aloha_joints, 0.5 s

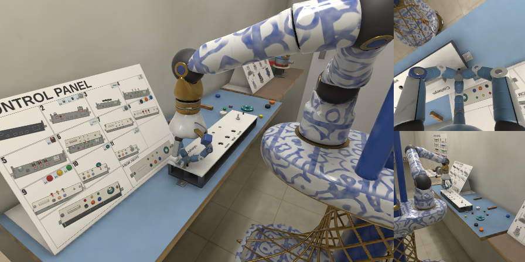R joints -99 55 -72 106 58 66 -24, 350 344 59, 0 0 -100, 87 50 0, 13, tips 0 -15 131, 12 7 130, -13 7 131. Torso joints 526. Base. Camera 72 783 433, 44 -76 -48, -86 -51 3
[-1.733, 0.958, -1.264, 1.850, 1.012, 1.160, -0.419, 0.09, 0.000, -0.015, 0.131, 0.012, 0.007, 0.130, -0.013, 0.007, 0.131, 0.526, 0.000, 0.000, 0.000]

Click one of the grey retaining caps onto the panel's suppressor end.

[-1.724, 0.968, -1.245, 1.856, 1.025, 1.142, -0.428, 0.00, 0.000, -0.010, 0.128, 0.006, 0.003, 0.126, -0.006, 0.003, 0.126, 0.526, 0.000, 0.000, 0.000]
